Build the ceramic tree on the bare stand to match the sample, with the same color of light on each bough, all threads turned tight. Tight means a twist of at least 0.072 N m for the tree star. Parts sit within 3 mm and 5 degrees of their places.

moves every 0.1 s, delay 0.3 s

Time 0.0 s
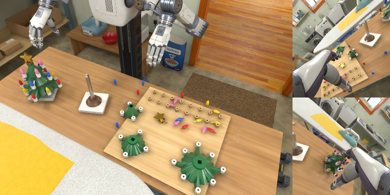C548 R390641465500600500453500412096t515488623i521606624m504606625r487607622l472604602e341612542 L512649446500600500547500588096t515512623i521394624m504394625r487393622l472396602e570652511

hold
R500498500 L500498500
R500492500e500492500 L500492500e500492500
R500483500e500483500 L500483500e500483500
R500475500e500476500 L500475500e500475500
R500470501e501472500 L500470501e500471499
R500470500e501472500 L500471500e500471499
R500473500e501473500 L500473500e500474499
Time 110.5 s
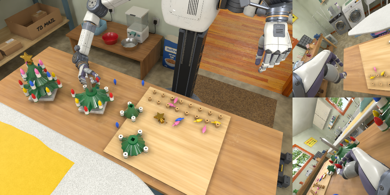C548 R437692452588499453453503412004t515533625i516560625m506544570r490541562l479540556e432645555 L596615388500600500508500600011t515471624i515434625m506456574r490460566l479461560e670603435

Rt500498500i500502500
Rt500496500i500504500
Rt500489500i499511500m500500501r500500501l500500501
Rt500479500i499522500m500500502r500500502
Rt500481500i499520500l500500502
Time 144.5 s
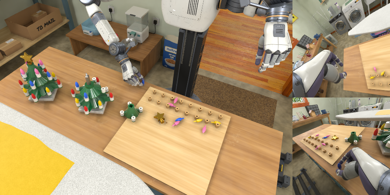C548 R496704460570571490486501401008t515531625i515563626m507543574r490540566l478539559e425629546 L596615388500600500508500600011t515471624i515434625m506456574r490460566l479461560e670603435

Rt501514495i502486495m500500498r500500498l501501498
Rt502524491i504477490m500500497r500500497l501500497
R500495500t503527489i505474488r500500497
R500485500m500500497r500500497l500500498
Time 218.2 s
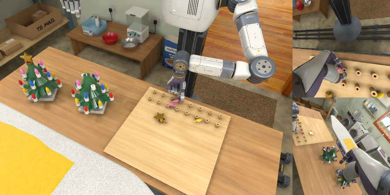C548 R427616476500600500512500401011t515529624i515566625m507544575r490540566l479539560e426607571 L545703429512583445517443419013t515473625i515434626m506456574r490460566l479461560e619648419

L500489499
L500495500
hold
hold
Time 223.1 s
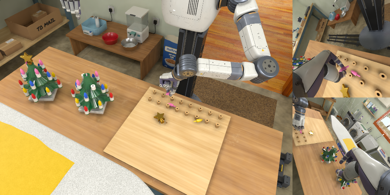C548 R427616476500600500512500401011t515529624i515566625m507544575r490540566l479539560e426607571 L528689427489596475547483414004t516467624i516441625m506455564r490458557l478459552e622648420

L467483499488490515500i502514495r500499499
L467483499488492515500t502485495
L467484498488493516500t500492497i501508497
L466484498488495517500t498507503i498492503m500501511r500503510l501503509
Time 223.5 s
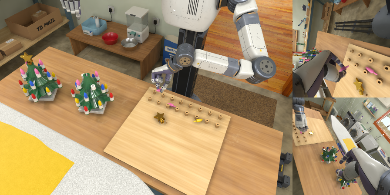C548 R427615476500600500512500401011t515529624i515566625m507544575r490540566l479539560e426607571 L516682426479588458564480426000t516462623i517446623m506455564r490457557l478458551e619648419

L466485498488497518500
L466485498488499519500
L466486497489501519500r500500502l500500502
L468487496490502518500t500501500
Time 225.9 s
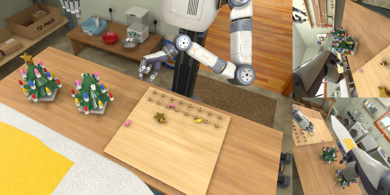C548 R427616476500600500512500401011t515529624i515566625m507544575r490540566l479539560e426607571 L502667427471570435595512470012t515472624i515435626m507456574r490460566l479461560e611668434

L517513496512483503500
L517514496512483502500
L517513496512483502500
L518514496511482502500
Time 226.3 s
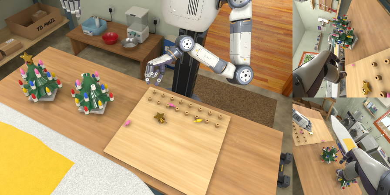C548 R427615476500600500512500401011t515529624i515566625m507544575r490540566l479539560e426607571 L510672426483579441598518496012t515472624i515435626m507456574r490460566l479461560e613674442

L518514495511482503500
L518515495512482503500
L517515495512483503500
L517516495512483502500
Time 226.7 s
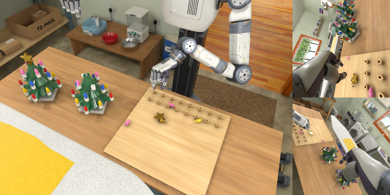C548 R427616476500600500512500401011t515529624i515566625m507544575r490540566l479539560e426607571 L517678425492587452596520521012t515472624i515435626m507456574r490460566l479461560e615679449

L517516495511482502500
L516516495511482502500
L515516495512483503500
L515516495512483503500
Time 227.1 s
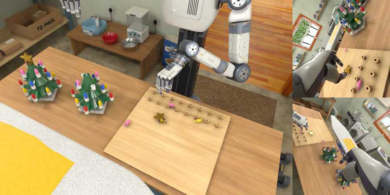C548 R427616476500600500512500401011t515529624i515566625m507544575r490540566l479539560e426607571 L524684423499594465587518546012t515472624i515435626m507456574r490460566l479461560e617682456

L515516495512482502500
L514516495511482502500
L512516496511483502500
L510516496511483503500
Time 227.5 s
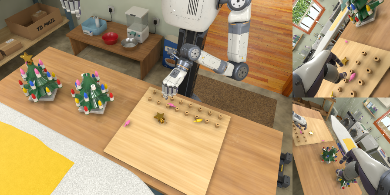C548 R427616476500600500512500401011t515529624i515566625m507544575r490540566l479539560e426607571 L530691422501598481573512567012t515472624i515435626m507456574r490460566l479461560e618685462

L506516497510486502500
L503515498506491501500
L501512499
L500507500
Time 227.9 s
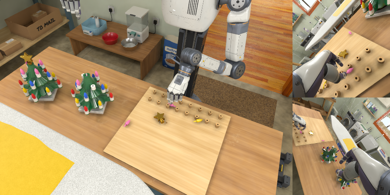C548 R427616476500600500512500401011t515529624i515566625m507544575r490540566l479539560e426607571 L534697421501600496555503583012t515472624i515435626m507456574r490460566l479461560e617687468

hold
L500500500500500500500
L500500500
L500501500
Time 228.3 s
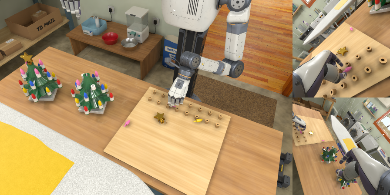C548 R427615476500600500512500401011t515529624i515566625m507544575r490540566l479539560e426607571 L535701421500600500551500586012t515472624i515435626m507456574r490460566l479461560e616688471

L500505501
L501509502
L501512502
L501513501
L500509500
hold
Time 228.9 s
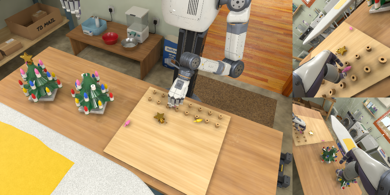C548 R427616476500600500512500401011t515529624i515566625m507544575r490540566l479539560e426607571 L535702421500600500551500586012t515472624i515435626m507456574r490460566l479461560e617688472

hold
Lt500494500i500505500
Lt501485496i502514496m500501499r500500499l500500499
Lt503470488i505529487m500500497r500500497l501500497
Lt505466484i507533483m500500497
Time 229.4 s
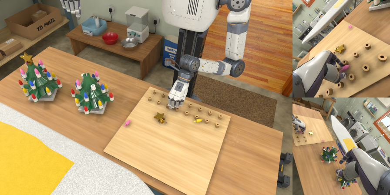C548 R427615476500600500512500401011t515529624i515566625m507544575r490540566l479539560e426607571 L535706421500600500551500586011t515472624i515435625m507456574r490460566l479461560e618688473

L500499500t503475490i504524490m500500497r500500497l501499497
L500490500t504482493i502518493m500500497r500500497l501499497
L499480500501500501500t504490497i502509497m500500497
L494473499504500506500t503498500i500501500m500500497r500500497l500500498
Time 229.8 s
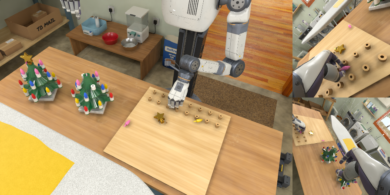C548 R427616476500600500512500401011t515529624i515566625m507544575r490540566l479539560e426607571 L535706421500600500551500586000t514464623i517442624m507456572r490460563l479461557e618688473

L488472498507501511500t503499500m500500497l500500498
L478471496510501515500i500501499r500499498l500499499e487497484
L470471496512501517500t501497499i500502499m500500499r500498500l500499500e486494477
L463472496513501518500t500496499i500504499m500500501e485492473
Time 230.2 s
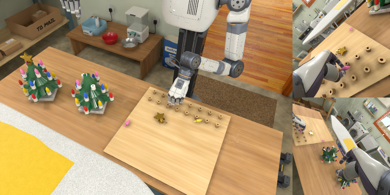C548 R427616476500600500512500401011t515529624i515566625m507544575r490540566l479539560e426607571 L534700421498600502551500586002t515465624i516441625m507456568r490460560l479460554e616688471

L459473496512502518500t500493499i501507499e484491474
L457474496512502518500t500491498i501509498m500500499r499500499l500500499e486490472
L456475496512501518500t501490497i502510497m500500497r499499498e486489473
L455477496512501518500r500499497l500499498e486489476
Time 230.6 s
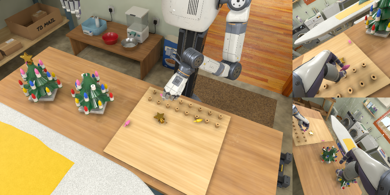C548 R427615476500600500512500401011t515529624i515566625m507544575r490540566l479539560e426607571 L523689420477596516552498585003t516466624i516440625m507456566r490458559l479459554e610686464

L453477496512501519500t500492498i501508498m500499498r500499498e487487476
L453478496512501519500t500494498i500507498e489485475
L453479496513501519500t500495499i500506499m500500501e487485477
L452480496512502519500t501496499i501505499r500501501l501501501e486484477
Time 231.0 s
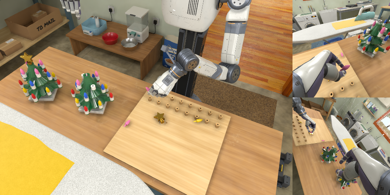C548 R427616476500600500512500401011t515529624i515566625m507544575r490540566l479539560e426607571 L505679419456584532555497584002t516465624i516441625m507456564r490458558l478459553e604682454

L451481496512502519500t501497499i501504499m500501503r500501503l501501502e485482476
L451483496512501518500i500503499m499501503l501501503e485479475
L451484496513501518500t500497499i500502499m499500504r500501503l500501503e482478477
L451486496512501518500t500498500m500500504r500501503l500501503e477481484
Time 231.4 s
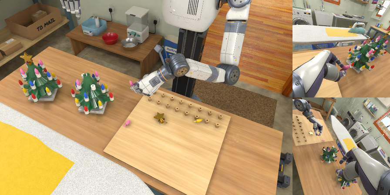C548 R427615476500600500512500401011t515529624i515566625m507544575r490540566l479539560e426607571 L486669419439565545557497582003t515466624i516441626m507456565r490458557l478458552e599676444

L452488496512501518500r500501503e469488496
L452491497512501518500m500500502e462494507
L453494498512501518500i500502499m500500502r500500502l500500501e457497515
L460501498511501517500e459498519
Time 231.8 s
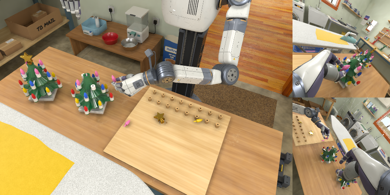C548 R427615476500600500512500401011t515529624i515566625m507544575r490540566l479539560e426607571 L467662418427540556560498580003t515466624i516440626m506456569r490459561l479460555e592668435

L468508498510500516500i500501500l501500501e462500523
L481514499507499512500m500500501e474501519
L491516500504499506500r500500501e487502512
L499511500t500499499l500500501e497501504
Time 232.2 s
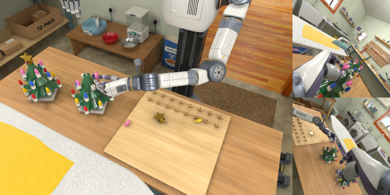C548 R427616476500600500512500401011t515529624i515566625m507544575r490540566l479539560e426607571 L449658417422513562562499578003t515466625i516440625m507456572r490459564l478460557e576666439

Le500501501
hold
L500501501500500500500
hold
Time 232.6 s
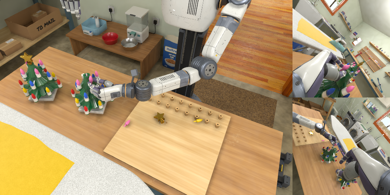C548 R427616476500600500512500401011t515529624i515566625m507544575r490540566l479539560e426607571 L444663416421501562562500579003t515466625i515440626m507456572r490459564l479460558e569666445

hold
L500502500502500499500
L501504500503500497500e505497492
L501507499503500497500e506496490
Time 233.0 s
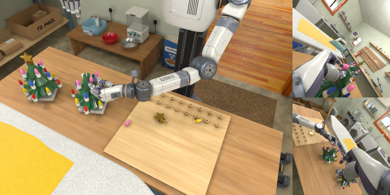C548 R427616476500600500512500401011t515529624i515566625m507544575r490540566l479539560e426607571 L444663417421501562562500579004t515466624i515440626m507456572r490459565l479460558e569666445

L501508499502500498500t499498500i500502499e504496492
L500510500e500498498
L500510500e499500500
L500510501e499501501
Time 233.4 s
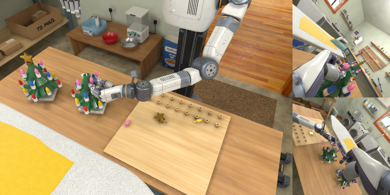C548 R427616476500600500512500401011t515529624i515566625m507544575r490540566l479539560e426607571 L444664417421501562562496579004t515466624i515440626m507456572r490459565l479460558e571665443

L500509500t501498500
L500506500
L500505500500500499500
Lt499498499
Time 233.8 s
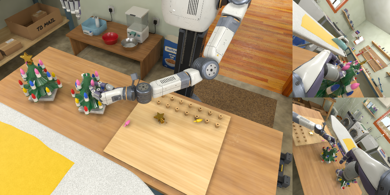C548 R427616476500600500512500401011t515529624i515566625m507544575r490540566l479539560e426607571 L444668416421501562562495579003t515467625i516440625m507456572r490459565l479460558e571665442

hold
hold
L500506501
L500507501t499495499i501504499m500500499r500500499l500500499e501500499
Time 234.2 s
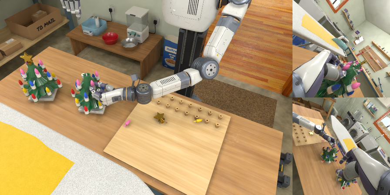C548 R427615476500600500512500401011t515529624i515566625m507544575r490540566l479539560e426607571 L444668416421501562561495579004t516467625i516440625m507456572r490459565l479460558e570665443

L500508500t499493498i501506498m500500498r500500498l500500498e501499499
L500507500t498493498m500500497r500500497
Lm500500497r500500497l501500498
Lt497493498i500507498m500500497r500500497l501499498
